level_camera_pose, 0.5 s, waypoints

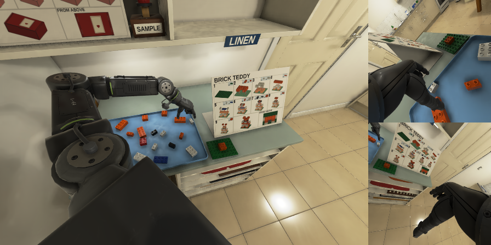R 380 245 -23, 0 100 0, 34 0 94, 81, tips 13 -10 103, 18 89 104, 3 90 105, -11 90 102, -24 88 86. L 12 459 441, 0 100 -1, -100 0 -3, 51, tips 12 4 104, 12 -82 105, 5 -36 62, -9 -34 55, -18 -33 50. Base. Head 43 49. Camera 540, 0 75 66, 100 0 0
R595561244500600500534500594081t500500500i500500500m500500500r500500500l500500500 L503615360500600499400500497051t500500500i500500500m500500500r500500500l500500500 B500500500 E500500

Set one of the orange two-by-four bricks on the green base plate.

R595561244500600500535500594081 L493619370500600499400500499051r500500499 E499500
